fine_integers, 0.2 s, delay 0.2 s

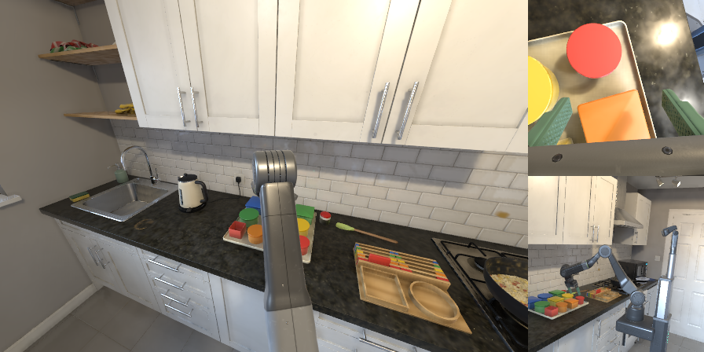R 576 104 139, -23 -34 -91, -96 24 15, 99. Base. Camera -78 26 691, 88 25 -40, 27 -96 0
57557,10413,13879,17086,-21308,1799,9942,0,0,0

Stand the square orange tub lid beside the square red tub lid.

58735,18981,14155,16795,-18588,6384,9942,-1,3,0
